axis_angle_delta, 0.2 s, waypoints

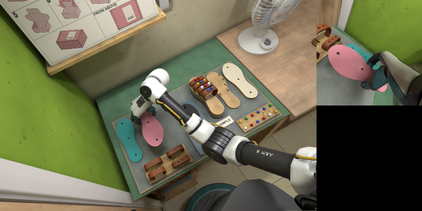R 582 -114 119, 1 1 -100, 39 92 1, 54, tips 15 7 124, 24 77 125, 6 75 125, -10 42 56, -22 42 51. Base. Camera 199 36 896, 42 -26 -87, -75 -64 -17

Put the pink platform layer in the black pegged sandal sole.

position: -0.1 -0.1 1.0; rotation: 0.34 0.92 0.18 0.3; gripper: 3.9; thumb: 0.1 1.1 0.0; index: 0.0 -0.4 0.0; middle: 0.0 -0.5 -0.1; ring: 0.0 0.1 0.0; little: 0.1 -0.1 0.0
base: -0.1 0.0 0.0
